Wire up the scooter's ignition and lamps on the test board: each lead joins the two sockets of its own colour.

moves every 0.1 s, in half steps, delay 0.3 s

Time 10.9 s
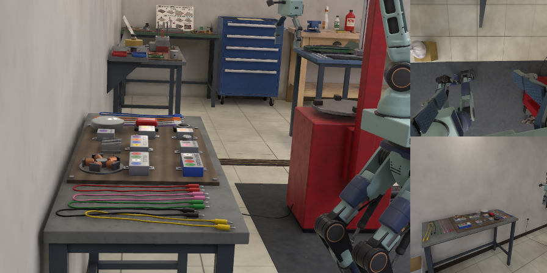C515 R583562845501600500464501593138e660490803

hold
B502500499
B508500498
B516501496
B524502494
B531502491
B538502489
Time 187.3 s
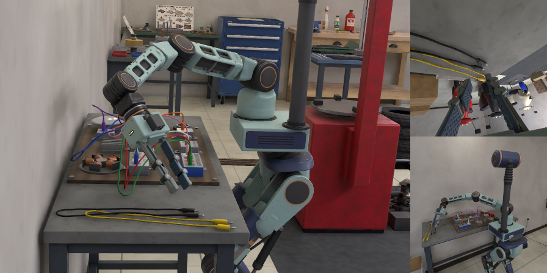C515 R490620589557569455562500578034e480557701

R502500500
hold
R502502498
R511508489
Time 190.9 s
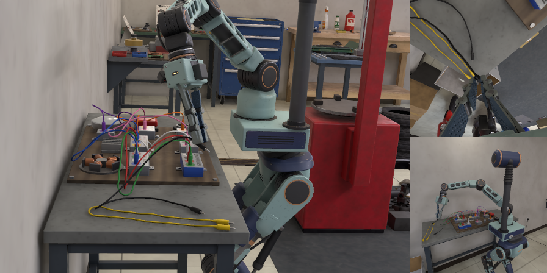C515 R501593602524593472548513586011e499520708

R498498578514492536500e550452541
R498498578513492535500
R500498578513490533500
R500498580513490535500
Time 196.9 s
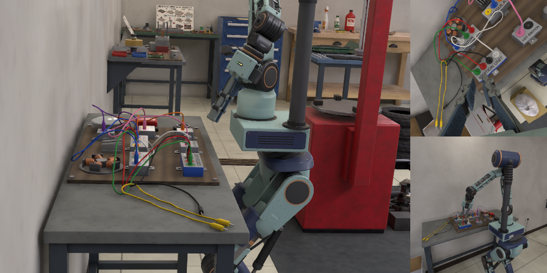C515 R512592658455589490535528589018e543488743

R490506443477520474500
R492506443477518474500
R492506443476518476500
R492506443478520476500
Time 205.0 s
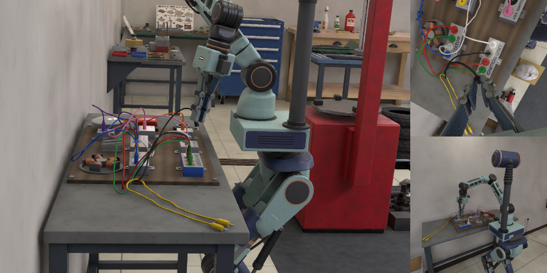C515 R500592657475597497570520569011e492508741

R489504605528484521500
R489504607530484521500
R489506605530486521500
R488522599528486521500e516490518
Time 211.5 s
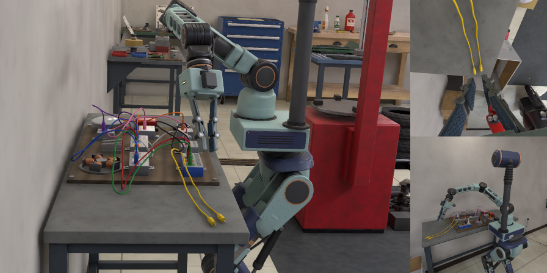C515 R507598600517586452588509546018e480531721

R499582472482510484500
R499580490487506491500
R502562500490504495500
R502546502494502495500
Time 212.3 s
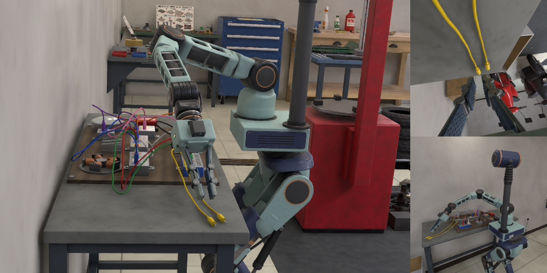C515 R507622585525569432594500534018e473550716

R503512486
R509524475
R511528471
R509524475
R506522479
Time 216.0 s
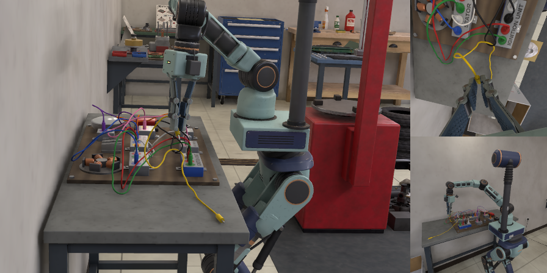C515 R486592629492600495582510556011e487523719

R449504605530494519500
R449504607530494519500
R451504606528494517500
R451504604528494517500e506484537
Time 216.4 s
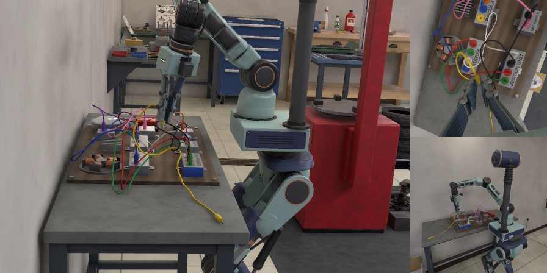C515 R476591652477596515578509562011e488516728

R451506604528492519500e505486533
R454512600528492517500
R461540585527494515500
R469570565523496514500
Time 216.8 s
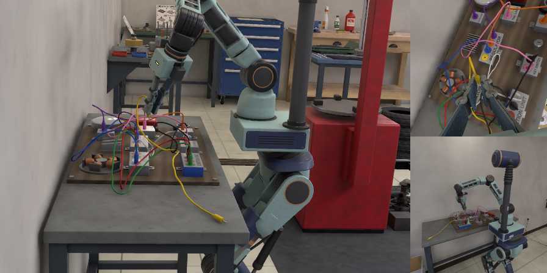C515 R465592675464587533573505568011e490511736

R482584536515498510500
R495578512508498505500
R500564502
R500542500500498502500e481524486
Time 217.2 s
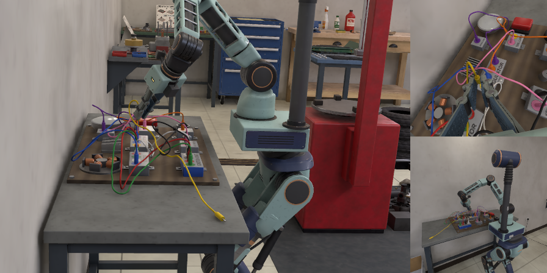C515 R457603691453575546570501571011e490511739

R502522500
R502506498500500500500
hold
hold
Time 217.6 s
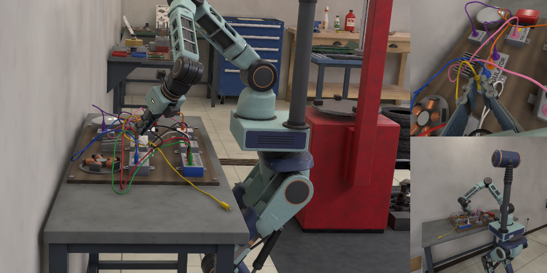C515 R457615692451573547569500572011e485517734

R496504502
R494506503500500498500
R496508502
R500508500
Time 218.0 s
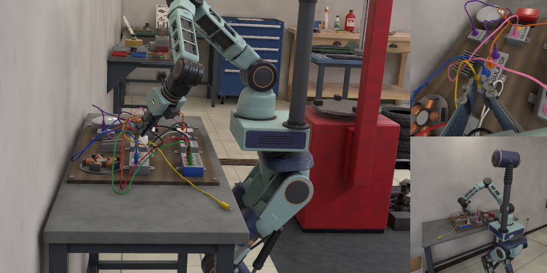C515 R457615692451573547569500572011e484518734

R500510500
R500510502
R500512500
R500516500
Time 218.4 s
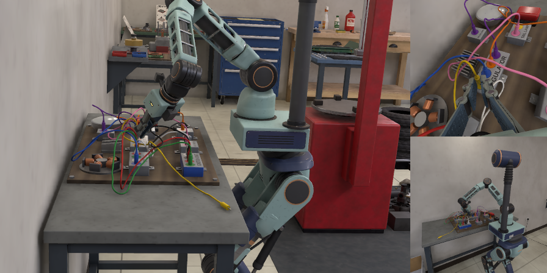C515 R457617692451574547569500572011e483519734

R500516500
R500516500500500500500
R500518500
R500522500
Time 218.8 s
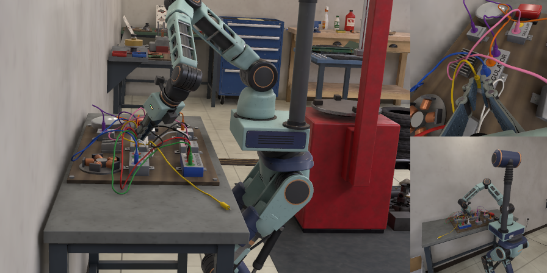C515 R457619692451573547569500572011e483520733

R498522500
R498520500
hold
hold
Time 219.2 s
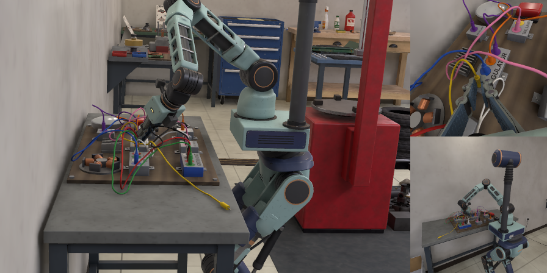C515 R457620692450572548569500572011e482521731

R500510500
R500502500498500496510
R500500500498500496507
hold
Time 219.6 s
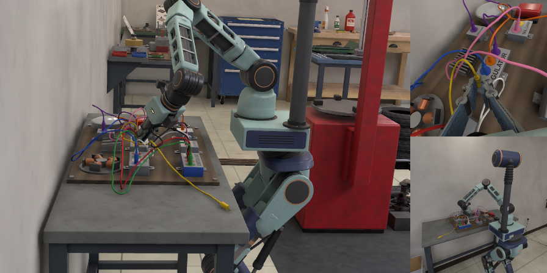C515 R457620692450572548569500572011e482522730

hold
R502496498
R511482491
R520462484498500500500
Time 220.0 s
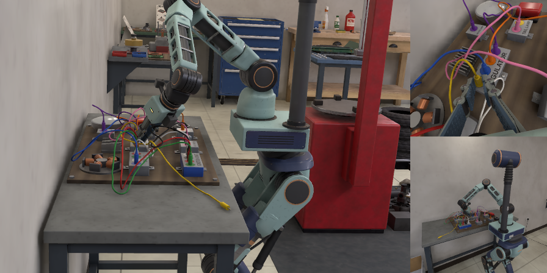C515 R457620692451573548569499572018e482521731

R524440476494500497500e521474512
R527426473491502493500e522468522
R529414471485504486500e527462533
R532410465480504484500
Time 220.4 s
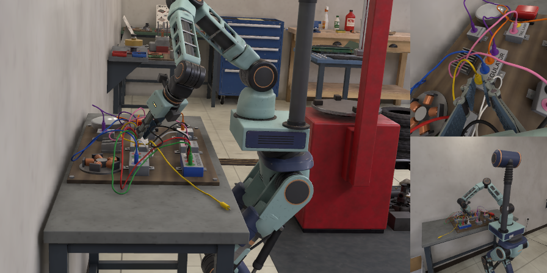C515 R460615690452574547569500572018e484519731

R535432455476504481500
R542452442472506479500
R545478432472506477500
R545498430472506477500
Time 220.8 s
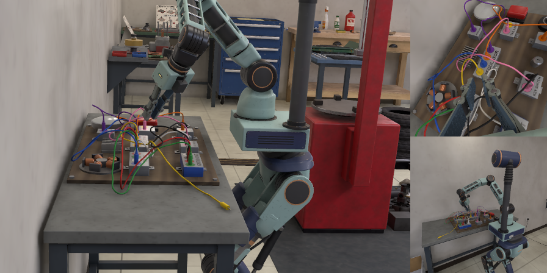C515 R466597682460584538571502570018e490511738

R545508428472506477500
R546508426470506479500
R545506428470506479500e476522500
R545506430470506477500
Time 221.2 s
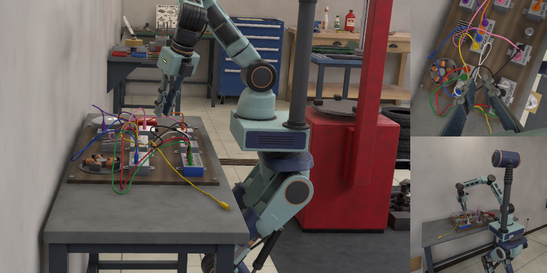C515 R476593668477595520575504566018e490510740

R543508430470504479500
R547508428470504479500
R547508428470506477500
R545508428470506477500
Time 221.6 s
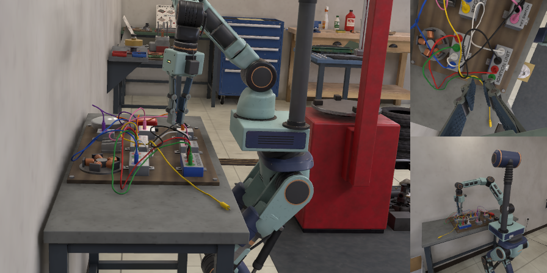C515 R486594652493600499578506562018e486515740

R545510428470506477500
R545510430470504479500
R545510430470504479500
R545512430470506477500
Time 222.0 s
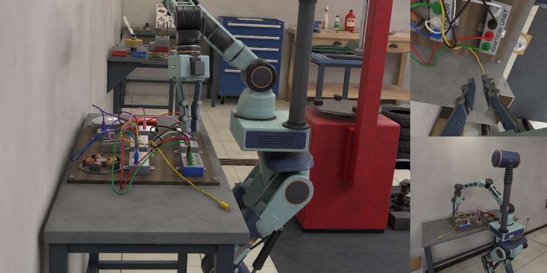C515 R497596636509597478582505557018e481520739

R545518430470506477500
R541530434470506479500
R533556447472506481500
R526578462474504481500
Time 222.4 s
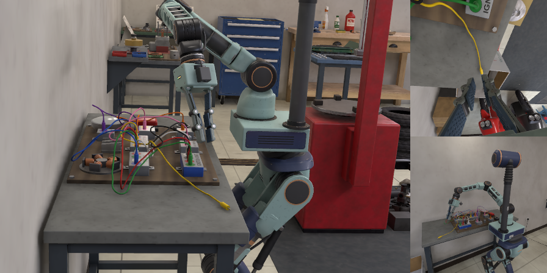C515 R507598621523587457585503553018e476528737

R514584481479502486500
R505580494487502491500
R502564502492502495500
R500544502494502497500
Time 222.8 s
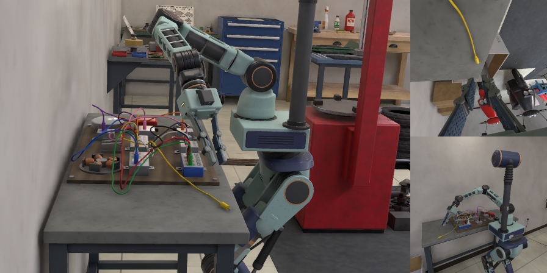C515 R513611610533573441587501549018e470539735

R500522502
hold
R500502500
hold
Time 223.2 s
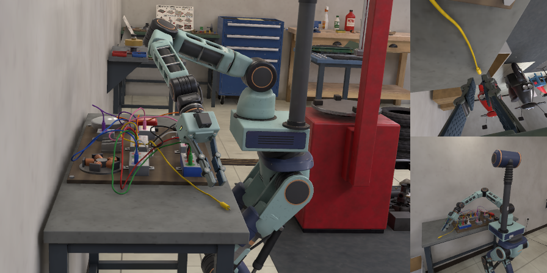C515 R514622610535568436588500548018e466547735

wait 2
R507512489500498500500
R512524477
R515528473502498500500
R514524477
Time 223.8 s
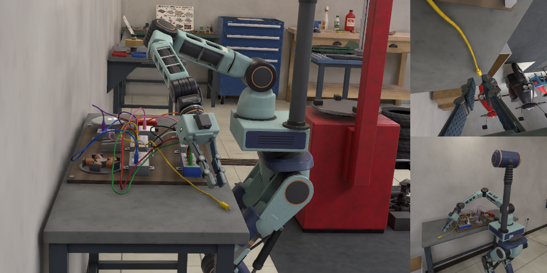C515 R514623610535568436588500548018e466547735

R512524483500498500500
R510522485
R507518487
R509516489
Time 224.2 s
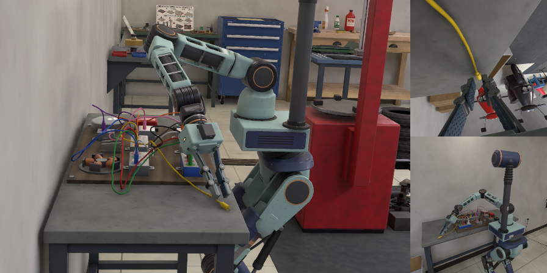C515 R517629605536569437587500550018e467551729

R503510492
hold
hold
hold
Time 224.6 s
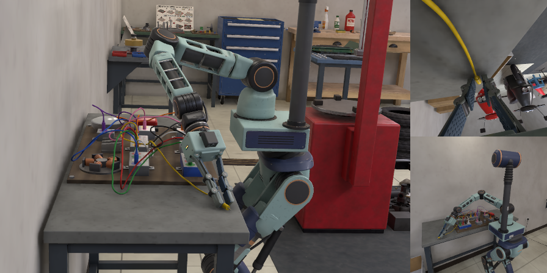C515 R519632602537568437587500550018e467554725

R500504498500500500491
R500504498500500500491
R500504498500500502491
R500504500500500502494
R500504500502500500494
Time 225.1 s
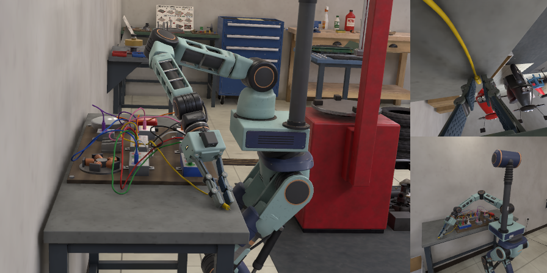C515 R519632602537568437587500550014e467554725

R500504500502500500494
hold
hold
R500480500503506494500
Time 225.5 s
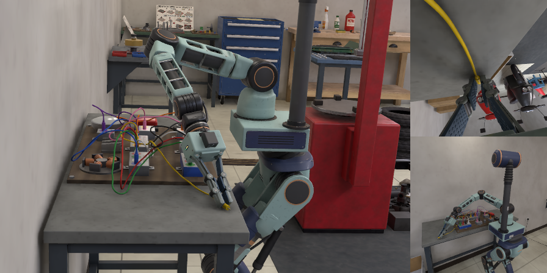C515 R519632602537568437587500550011e468554724

R500452500503512488500
R498422500504516484500
R498408500506518481500
R496398502508522479500
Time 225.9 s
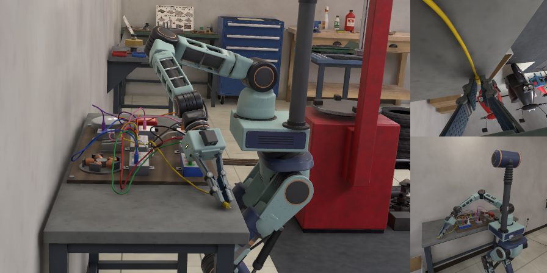C515 R519629602536568436588497547011e468553725

R493396505508524477500
R484406515507524475500e508454541
R472424523507526473500e503466549
R460444536507526473500
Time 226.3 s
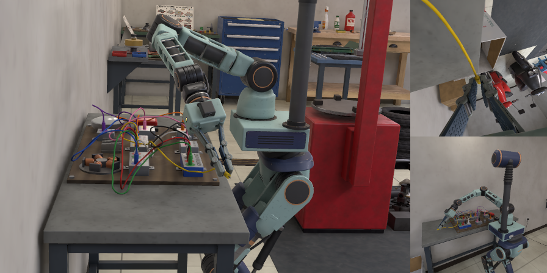C515 R518609602536566434593482532011e469543730

R451464545507526473500
R442480552509526473500
R438492556509526473500
R436496558509526473500
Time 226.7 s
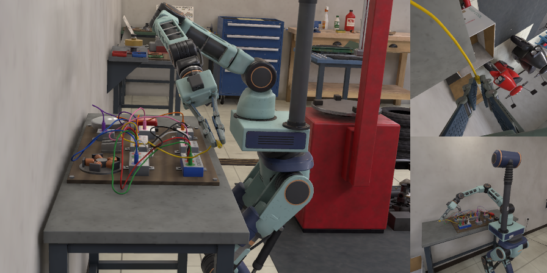C515 R511594608535563431592463512011e471535740

R438496560509526475500
R438494560509526475500e493518574
R438494558509526475500e493524570
R436496560509526473500e495530570
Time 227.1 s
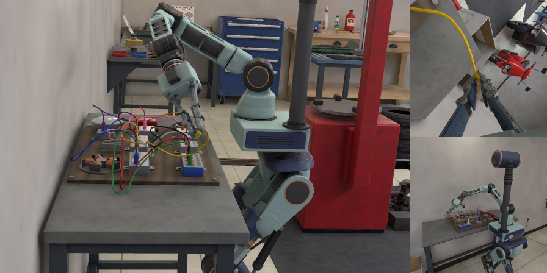C515 R498592621533561428583444491011e468536756

R440496560509526473500e501524568
R439496562509526473500e506522565
R443496563509526475500e506526563
R447498563509526475500e512518562
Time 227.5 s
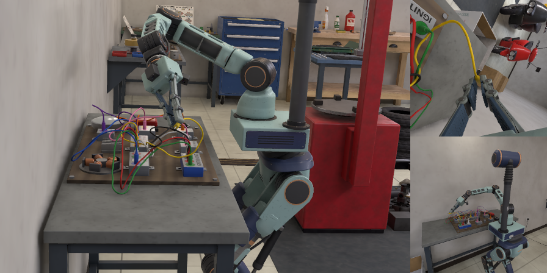C515 R484590634530559425566431472011e467540772

R453498564509526475500e516516560
R461500566509526473500e518520562
R465500569509526473500e524510561
R468500573509526473500e530504561
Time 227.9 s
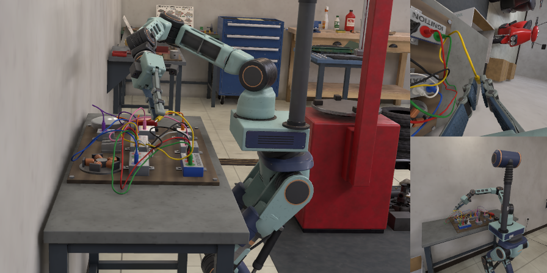C515 R472590648526558423544422456011e469545786

R474500574509526475500e530512561
R480502574509526475500e536510562
R484504577509526475500e540512562
R490504579511526473500e540516560
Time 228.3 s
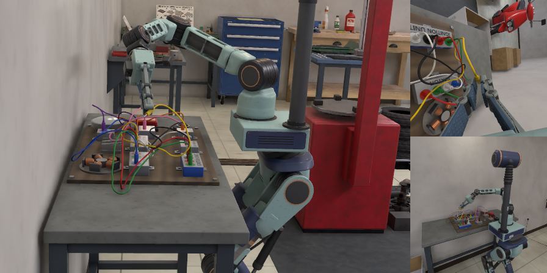C515 R465589663522558422518419445011e475547800

R490502579509526473500
R492504580509526473500e551502553
R492504578509524475500e547512549
R492504578509524475500e548512545
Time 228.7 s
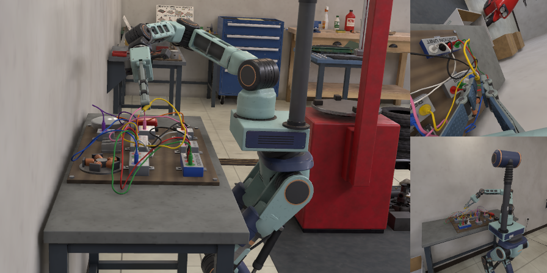C515 R462590680517560422490422438011e483550814

R490504577509526473500e552500541
R492504580509526473500e552506539
R492504580509526475500e551508535
R492502580509526473500e551502531
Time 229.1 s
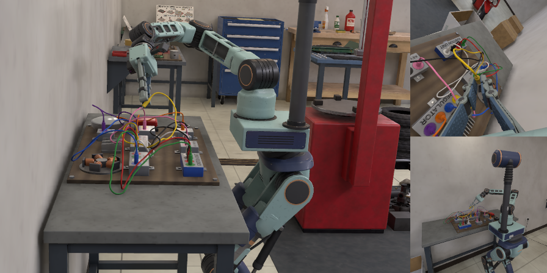C515 R460591697513561422463430439011e495552826

R494502578509526473500e548504527
R492504578511526475500e544510525
R492504580509526475500e546502521
R492502578509526473500e547488517
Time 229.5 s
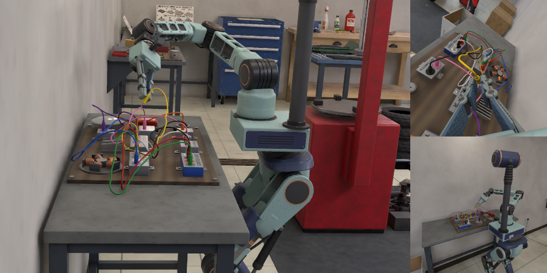C515 R458591714510564424438444445011e507553834

R492502578509526473500e541494514
R492502578509526475500e535506514
R492504578509526475500e531500509
R494506578509526473500
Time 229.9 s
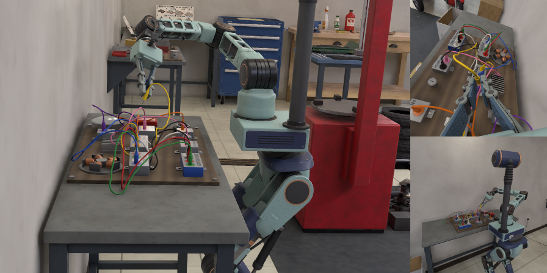C515 R457592732508567426418462457011e518554839

R495512574509526473500
R494538564509524475500
R495566550508522477500
R497580530508516483500e504512504
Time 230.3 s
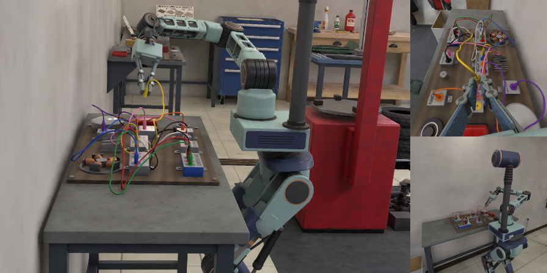C515 R455593749507570429405482473011e526553842

R499578512505512490500e501520506
R500560500505508494500e498516504
R500540500e498510502
R500522500502502498500
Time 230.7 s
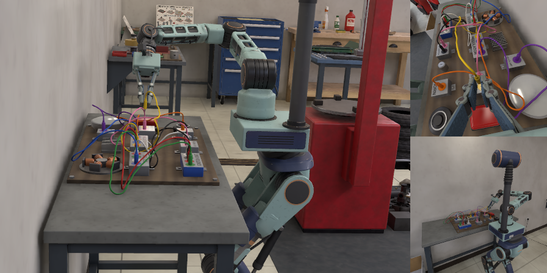C515 R454607758507572431401497487011e529553842

hold
hold
hold
R500502498
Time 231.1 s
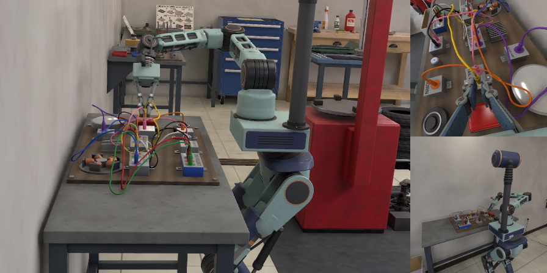C515 R454615758507573432401500490011e529556843

R503506494498500502500
R503508490
R501506490
R499502492
R501502494
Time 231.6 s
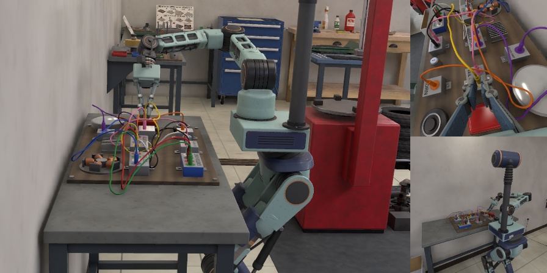C515 R455615757506573432401499490011e529556843

R500502496
R500504500
R500506500
R500510500
